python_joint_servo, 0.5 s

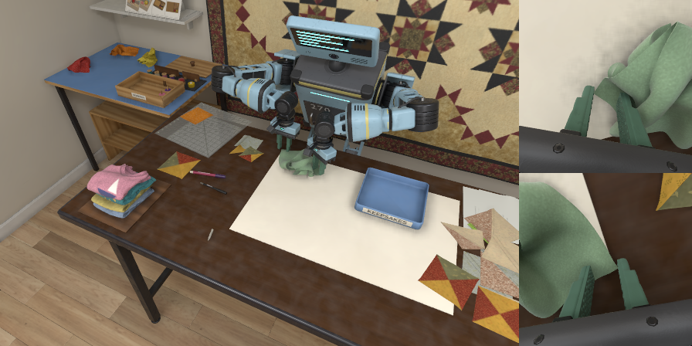R joints 134 32 -93 120 -79 88 90, 408 -101 28, 0 -1 -100, -5 -100 1, 29. L joints 144 24 -108 103 -70 77 43, 474 75 28, -2 -1 -100, -51 -86 2, 28. Torso joints 349. Base. Camera 1435 329 900, -65 -35 -68, -46 89 -1
right.servo_j([2.335, 0.563, -1.631, 2.097, -1.381, 1.536, 1.571])
right.gripper.move(0.029)
left.servo_j([2.511, 0.413, -1.886, 1.804, -1.224, 1.349, 0.754])
left.gripper.move(0.028)
torso.move(0.349)
base.move(0.000, 0.000, 0.000)

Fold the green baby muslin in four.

right.servo_j([2.310, 0.565, -1.647, 2.108, -1.414, 1.520, 1.578])
left.servo_j([2.489, 0.415, -1.899, 1.809, -1.247, 1.331, 0.756])
